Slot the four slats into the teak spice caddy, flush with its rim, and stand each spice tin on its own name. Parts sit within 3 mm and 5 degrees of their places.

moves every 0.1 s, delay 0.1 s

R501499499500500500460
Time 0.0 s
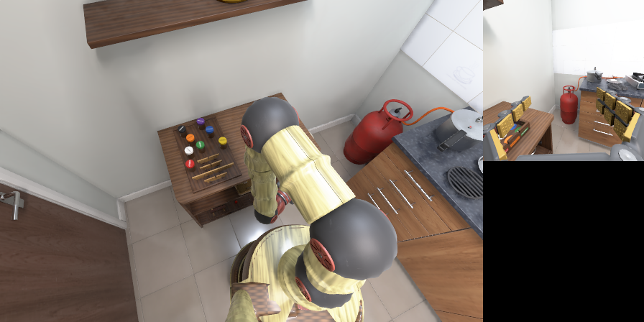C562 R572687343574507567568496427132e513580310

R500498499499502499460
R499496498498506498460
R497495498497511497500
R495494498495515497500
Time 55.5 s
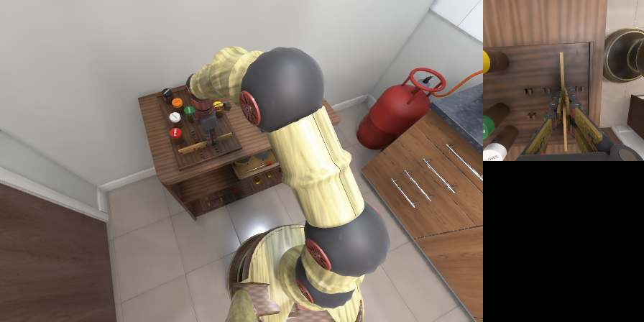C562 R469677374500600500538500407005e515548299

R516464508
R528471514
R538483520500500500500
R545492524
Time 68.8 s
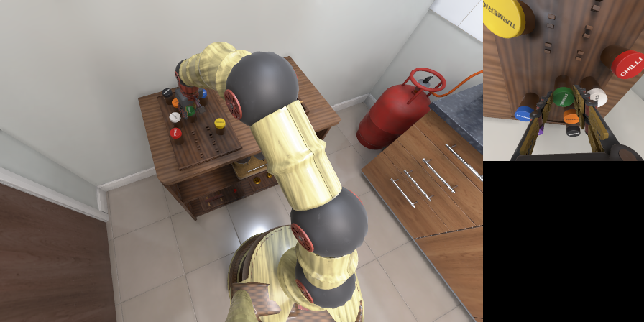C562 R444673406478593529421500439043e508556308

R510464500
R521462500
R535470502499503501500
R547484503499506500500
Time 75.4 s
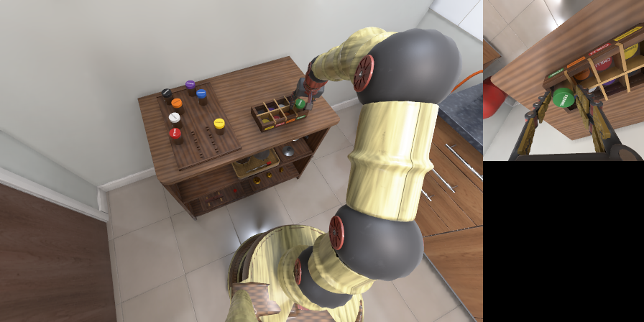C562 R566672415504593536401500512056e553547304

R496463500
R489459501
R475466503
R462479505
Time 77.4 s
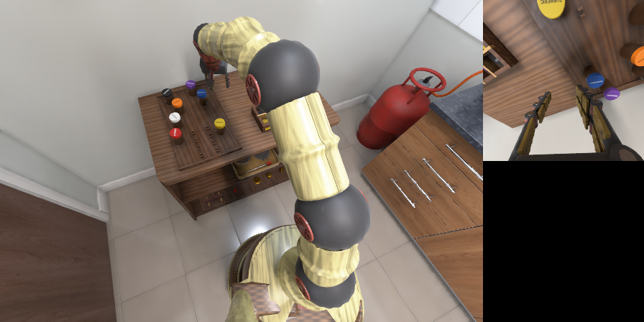C562 R469658430503593538400500507056e512558315

R461503505
R468508504501499501500
R479512503501499501500
R489514501
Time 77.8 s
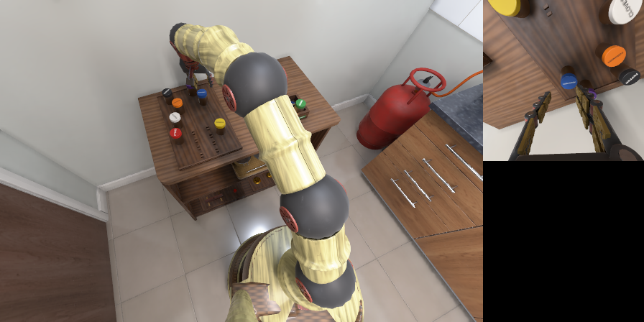C562 R455662432503593537400500506056e504566319

R496509500
hold
R501498498
hold
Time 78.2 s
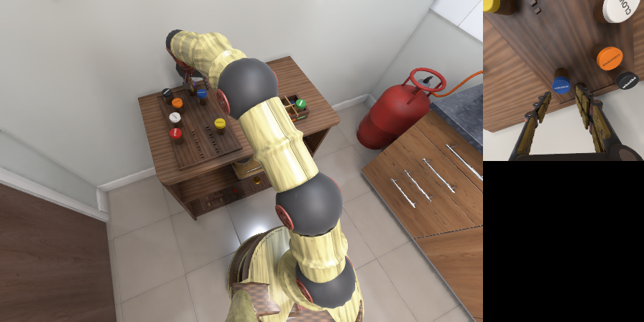C562 R454664433502593538400500506056e503567320

hold
hold
hold
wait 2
R503503499500494500500
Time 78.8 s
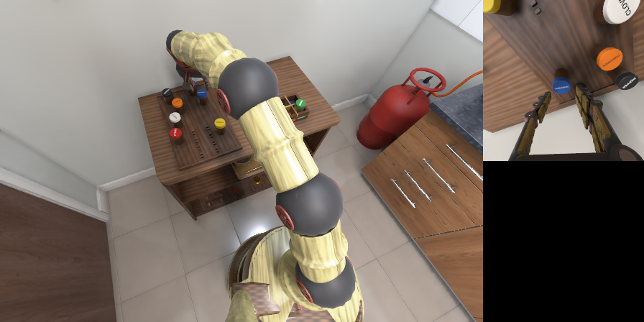C562 R454665433502593538400500506056e503567320

R504509499501488500500
R505514499501488500500
R504515499500491500500
R502515499
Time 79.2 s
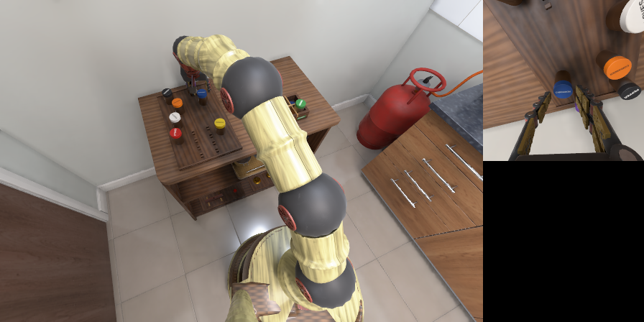C562 R455671433496593538401500490056e505567320

R501513499
R501506499
R501500498
hold
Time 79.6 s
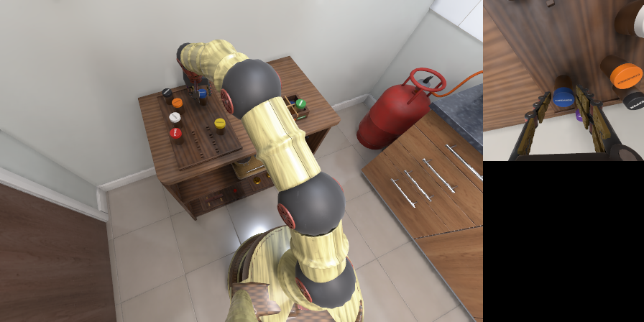C562 R455674432496593538401500490056e505569321

hold
R501499499500500500481
hold
R501498499
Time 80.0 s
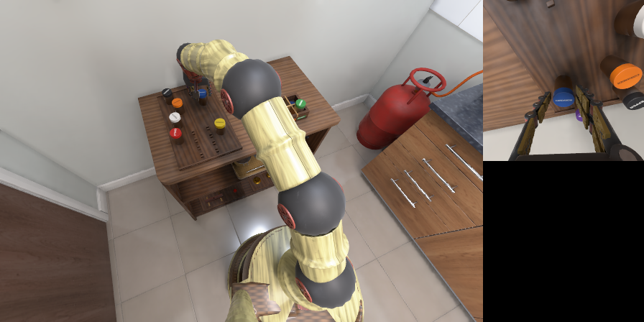C562 R455675432496593538401500490054e505569321

hold
hold
hold
hold
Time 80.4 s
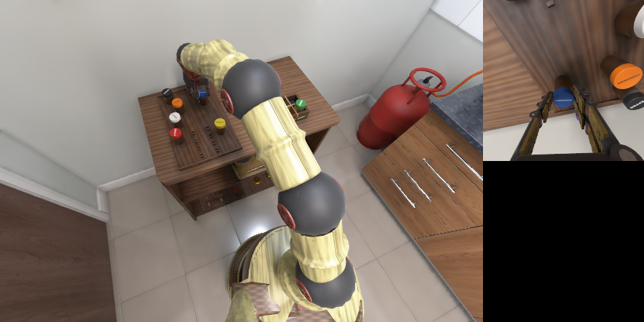C562 R455675432496593538401500490044e505569321

R501498499501500500492
hold
hold
hold
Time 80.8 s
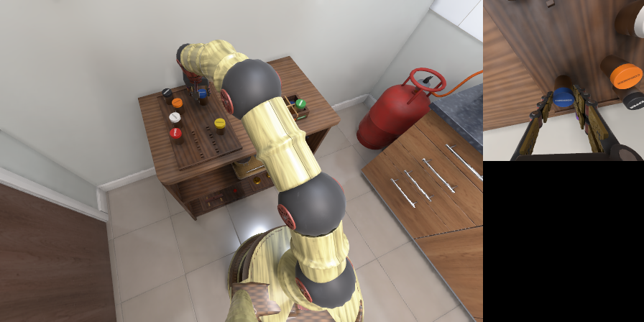C562 R455675432496592538401500490044e505569321

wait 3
R501488499
R501476499
R501461499
R501454499
R504451499
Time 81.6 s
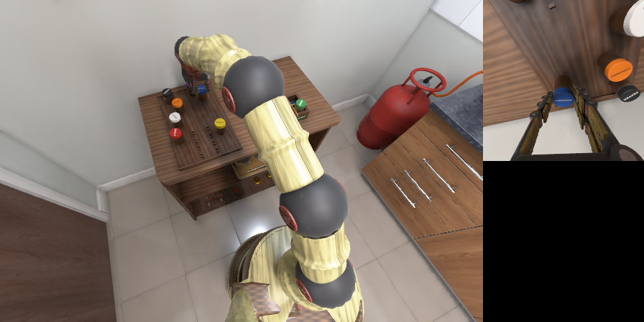C562 R455662432496592539401500490044e507564318

R510453499
R524463499
R539476498499501500500
R550489497500502501500
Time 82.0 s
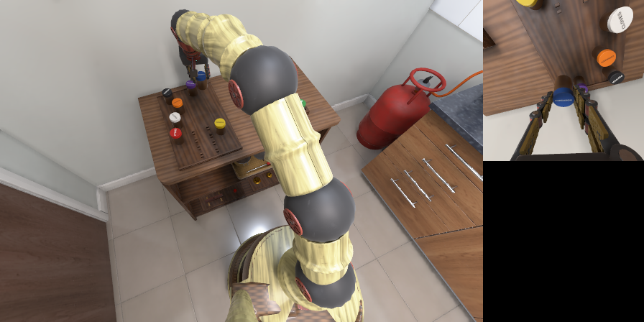C562 R464647432496592538400500490044e513556314

R555496497500503500500
R557500496500503499500
R557501497500503499500
R557501497500504500500
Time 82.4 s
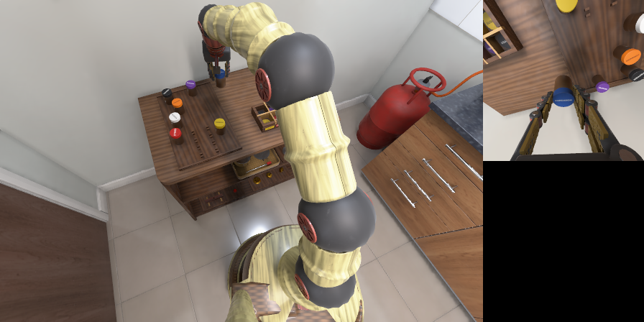C562 R487647431498592539400500494044e523550310

R557501497499504500500
R557500497500503500500
R557501496500503499500
R557500496500504499500
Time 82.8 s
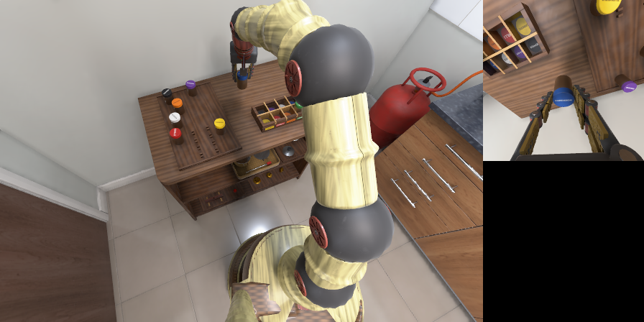C562 R510648430499592539400499499044e533547307

R557500496500504499500
R557501497500503500500
R557501497500503500500
R556501496500504500500
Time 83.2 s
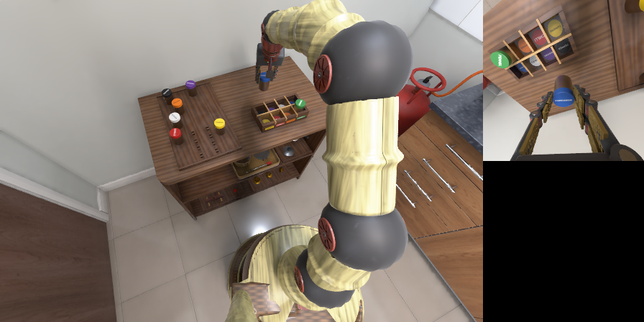C562 R531649429500592539400499503044e542545305

R553501496500504499500
R544501497
R535502498
R527505498500501500500
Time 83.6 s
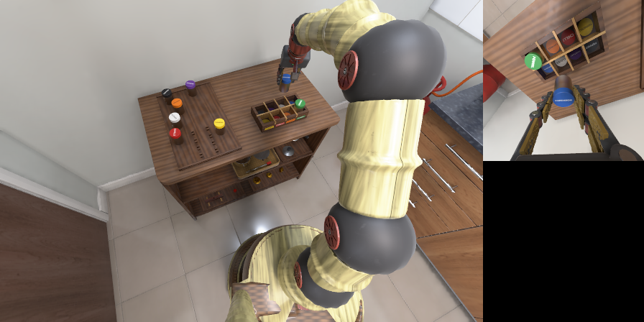C562 R552651428502592538400500507044e548545305

R523510498
R518515498
R512519499
R507519499
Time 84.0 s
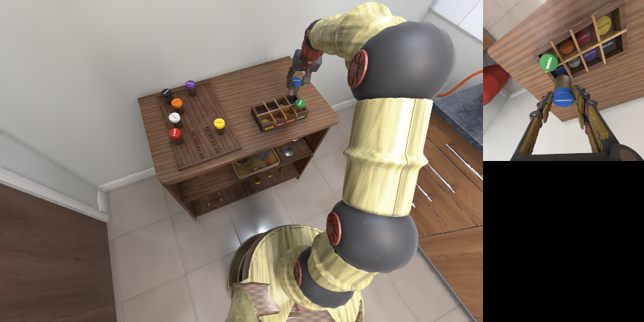C562 R560657428502592538400499507044e551547307

R503516498
R501508499
hold
R500498499
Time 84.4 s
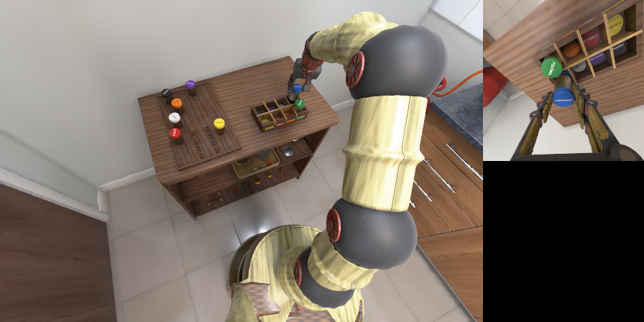C562 R561662427502592538400499508044e551548308

hold
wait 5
R501499499
R500501499499500499500
R500503499
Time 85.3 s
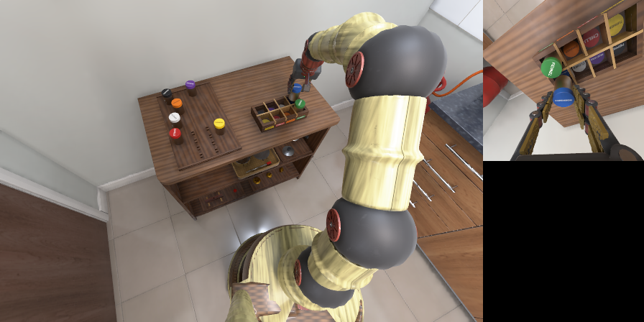C562 R561663427503593537400500507044e551548309

R500504499
R500504499
R500504499
R500503499
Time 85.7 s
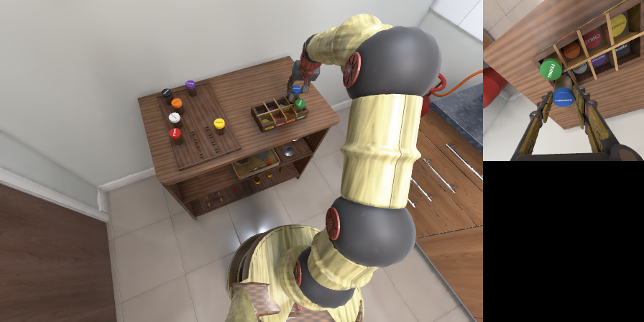C562 R561666427503593537400501508044e551549310

R501503499
R501503498
R501504498
R500504499
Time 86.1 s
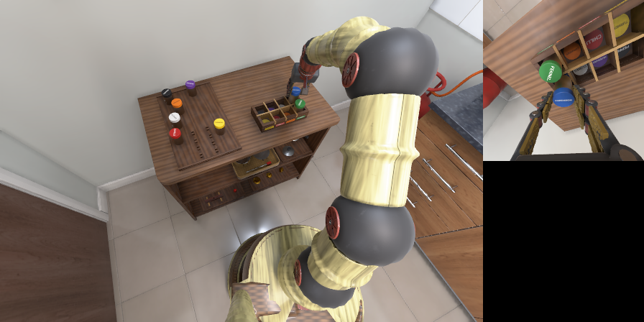C562 R561667427503593537400500507044e551550310

R500503499
R500503499
R501503499
R501503499
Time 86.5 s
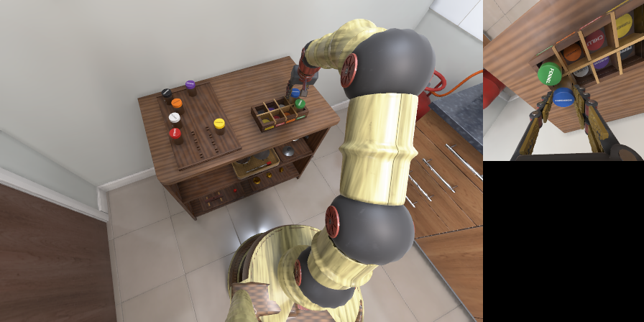C562 R561670427503593537400501508044e551551311

R501503499
R500504499
R500504499
R500503499
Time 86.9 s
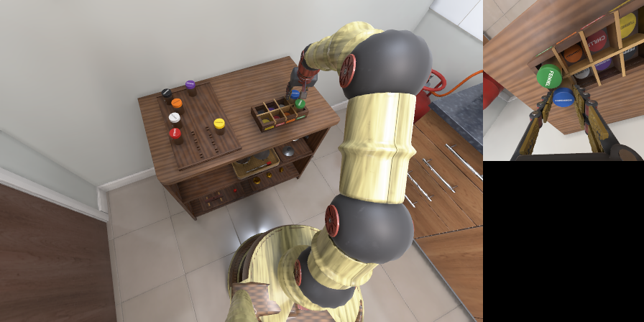C562 R561672427503593537400500508044e551552312

R500503499
R501503499
hold
hold
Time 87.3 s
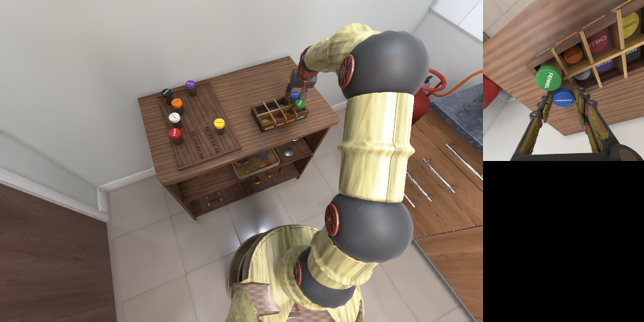C562 R561673428503593538400500507044e551552313

R500498499
hold
hold
hold
R501499499500500500512
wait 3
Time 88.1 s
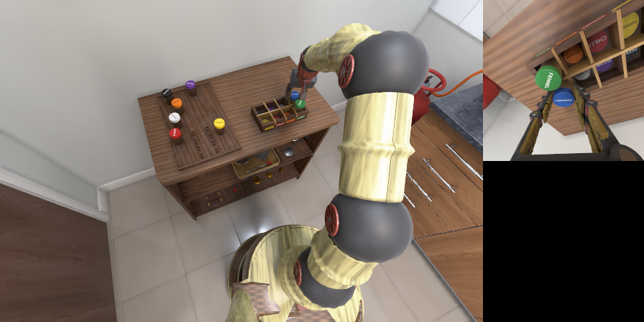C562 R561673428503593537400501508044e551552313

hold
hold
hold
hold
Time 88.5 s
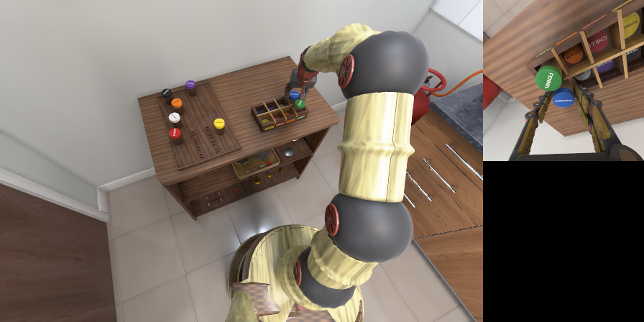C562 R561673427503593537400501508056e551552313

hold
R500498499
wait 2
R501489499
R500479499
R497466499
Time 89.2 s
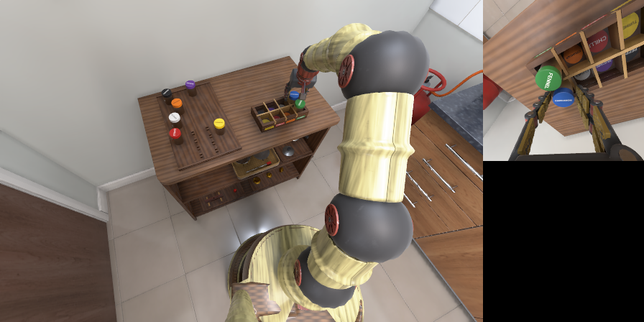C562 R561670427503593537400501508056e551551311

R490460498
R477465497500499500500
R464477496500498500500
R453489496500495500500
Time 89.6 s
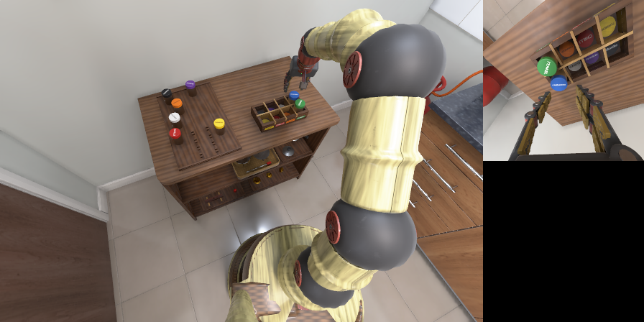C562 R552657427503593538400501506056e547546306

R447497496499492500500
R445501495499491500500
R445500495500491501500
R446499494501490501500
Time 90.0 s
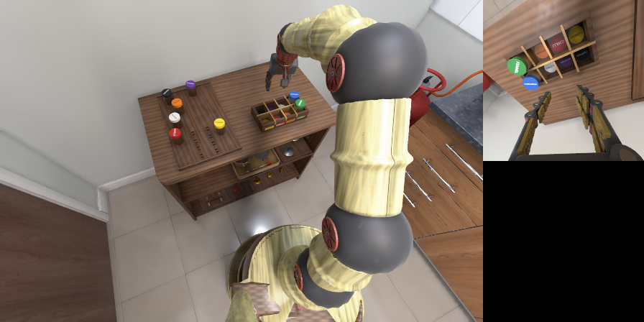C562 R532656426500593537400501496056e540546305

R446499494501490501500
R446500494500490501500
R445500495500490501500
R446500495500490501500
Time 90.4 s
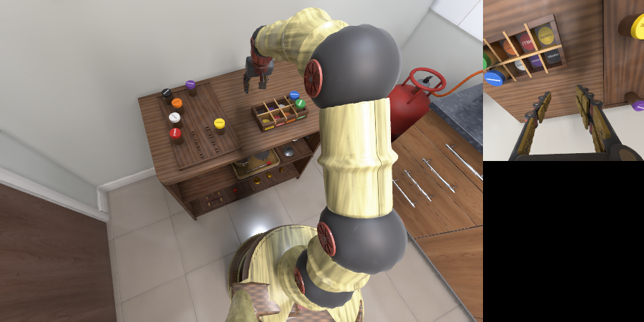C562 R509657424494593537402501482056e532547306

R446499495500490501500
R446499495500491501500
R445499495500491501500
R445500494500490501500
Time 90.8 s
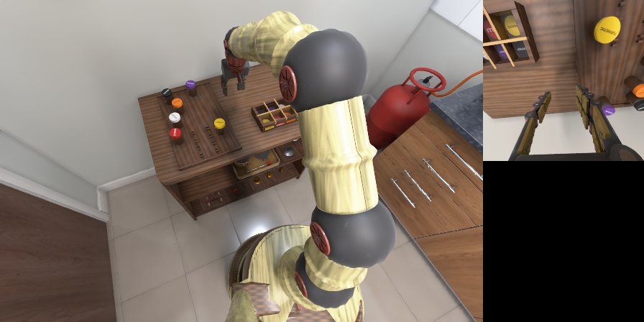C562 R482657422489593536405501467056e524549307

R446499494500490501500
R446499495500490501500
R446499495500491501500
R446500495501491501500
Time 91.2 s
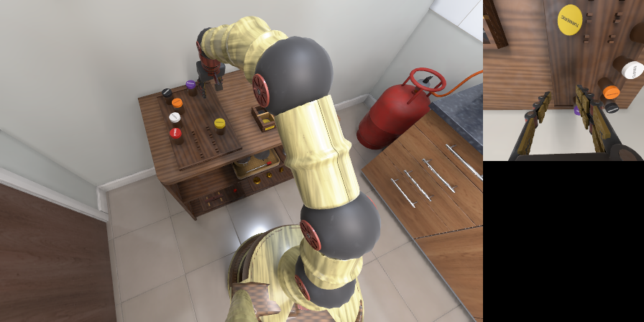C562 R459658420484593533411501455056e515554310

R446499495501490502500
R450499495500491502500
R456500495500493501500
R462503496
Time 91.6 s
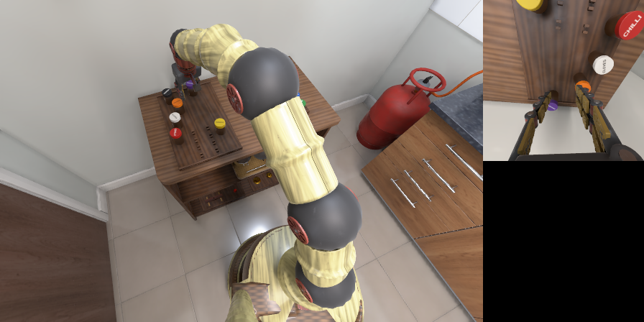C562 R440659419480593531417500445056e505559313

R469508496
R480512497
R490513499
R497508499
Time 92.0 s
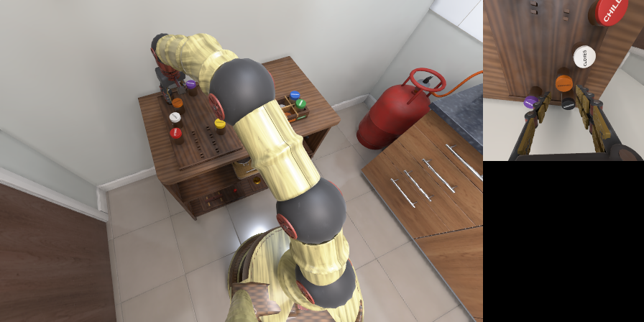C562 R429663418479593531418501443056e500564314

hold
hold
hold
hold
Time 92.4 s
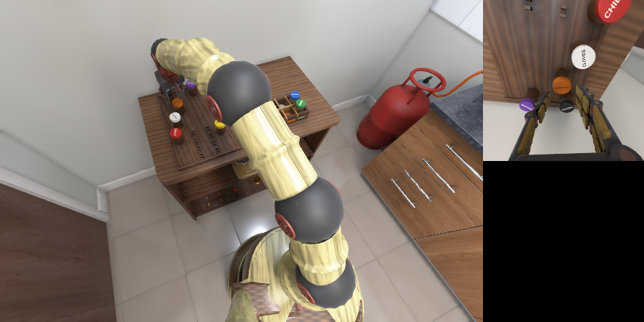C562 R428665418479593531418500443056e500565314

hold
hold
R503505499
R504512500
R504517500
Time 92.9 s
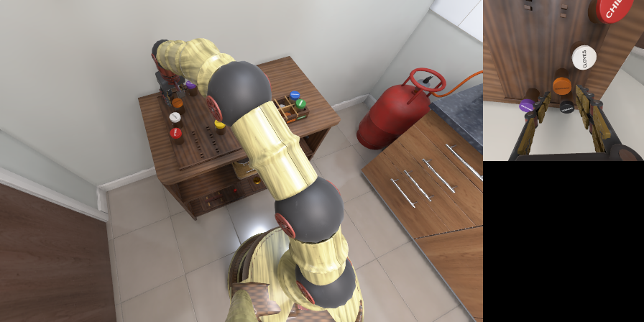C562 R429669419479593531418500443056e500566315

R502516499
R501513498
R501509498
R501504499
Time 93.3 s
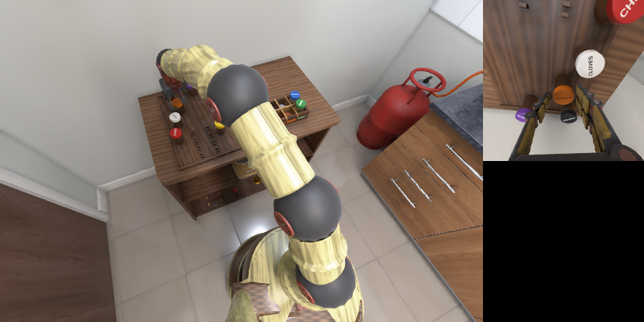C562 R429674418479593531418500443056e499568316

hold
hold
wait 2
R501498499500500501481
hold
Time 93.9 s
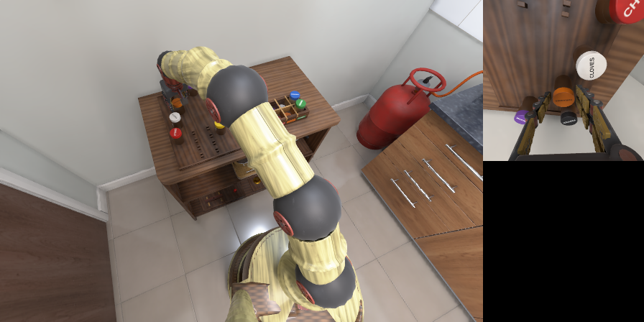C562 R429675418478593531418500443056e499568317

hold
hold
hold
hold
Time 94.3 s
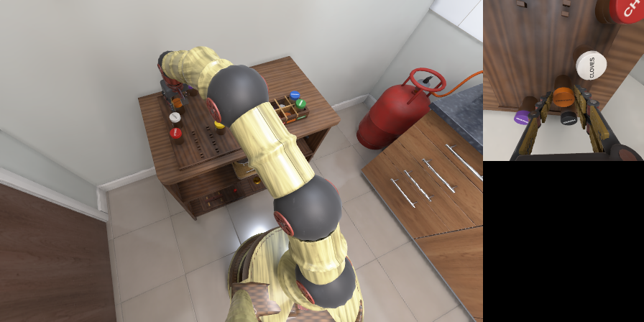C562 R429675418478592531418499443044e499568317

hold
R501498499500500500491
hold
hold
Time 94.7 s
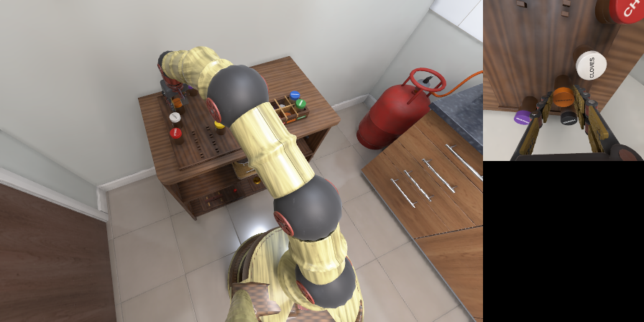C562 R429675418478592531418499443044e499568317

hold
hold
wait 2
R501488499
R503477499
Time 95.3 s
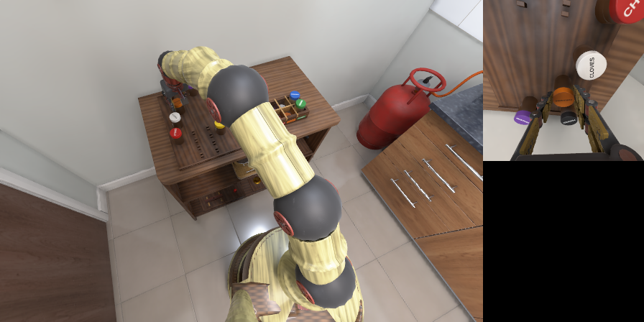C562 R429674418478593531418499443043e499568316

R510464499501500500500
R521461497
R534468497500504500500
R546481497499508500500
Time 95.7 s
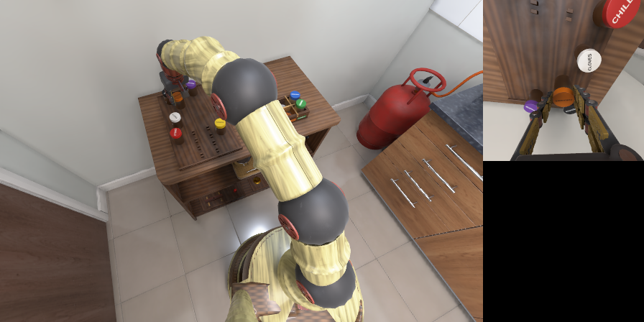C562 R437660418478592532417500445044e505559312

R553491497499511500500
R556493497500514499500
R557494495500516499500
R558494495500517499500
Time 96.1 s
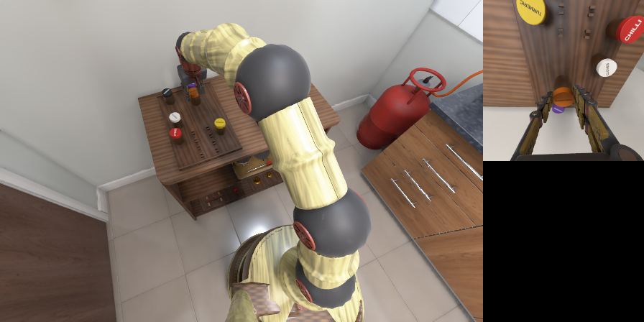C562 R456658417484592535409499459044e515551306

R558494496500517499500
R558494496500517499500
R558494496499517499500
R558494496499516500500
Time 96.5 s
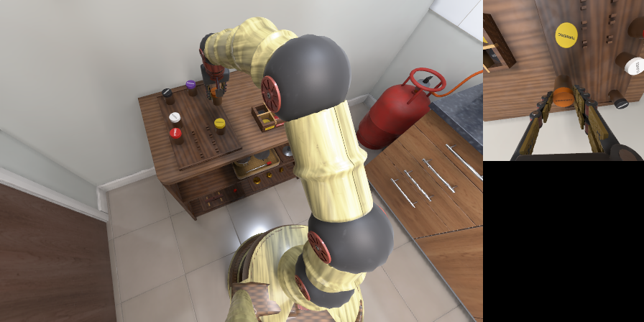C562 R480656415493592538402500482043e524546301

R557493496500516500500
R558494496500517499500
R558494496500517499500
R558495496499517499500
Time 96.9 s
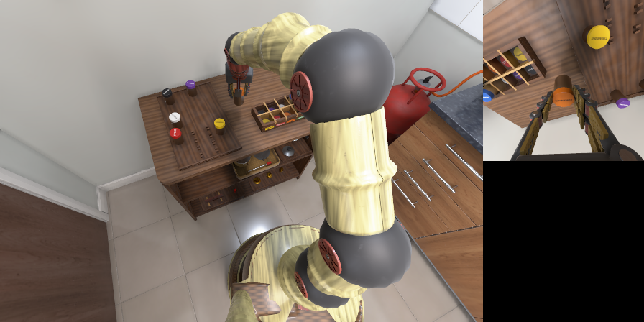C562 R504654414501592538400499505043e532542297

R557494496500517499500
R558494496500517499500
R557493496500516499500
R556494496500515499500
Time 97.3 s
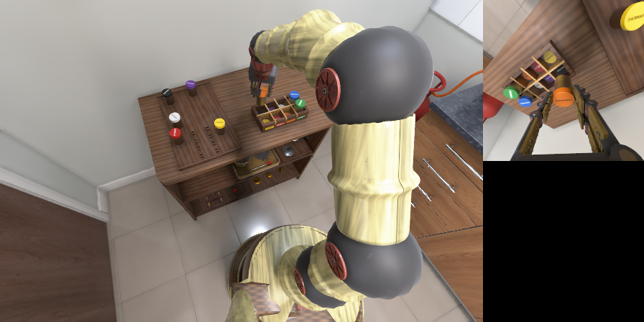C562 R530652412511592536405499531043e538540294

R548495496500513499500
R539497497500510499500
R530502498
R524507498
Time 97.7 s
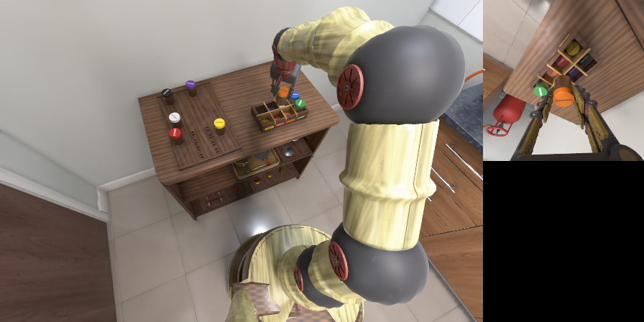C562 R546652411517592534410500544043e542540294

R519513498500500500500
R514517498
R509519498
R504517499
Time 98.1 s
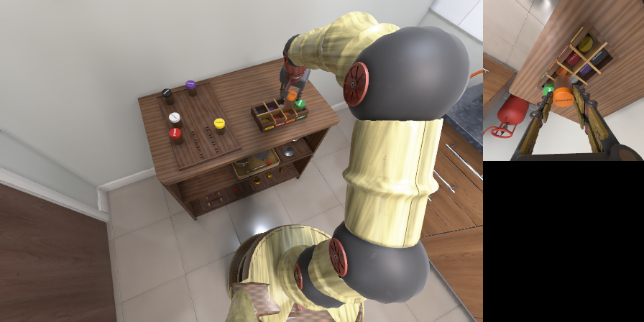C562 R553660410517593534410500544043e544542296

R502509499
R501502498
hold
hold
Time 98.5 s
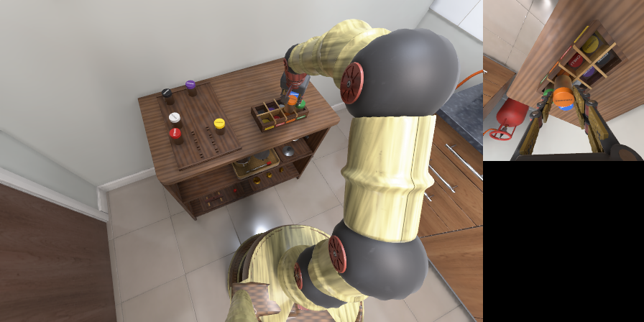C562 R553663410517592534410500544043e544543297

hold
hold
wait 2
R501499499
R500501500500500501500
